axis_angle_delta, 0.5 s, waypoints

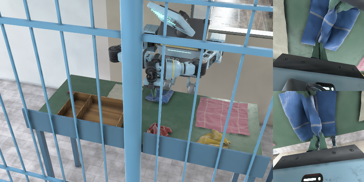R 398 -71 42, 0 16 -99, -9 -98 -16, 8. L 508 -88 45, -7 13 -99, 0 99 13, 2. Base. Camera 2024 281 1170, -78 -25 -58, -31 95 0

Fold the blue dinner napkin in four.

right position: 0.0 -1.0 -1.9; rotation: -0.50 -0.17 -0.85 0.1; gripper: 0.7
left position: -0.1 -1.2 -1.9; rotation: -0.72 -0.65 -0.24 0.1; gripper: 0.3
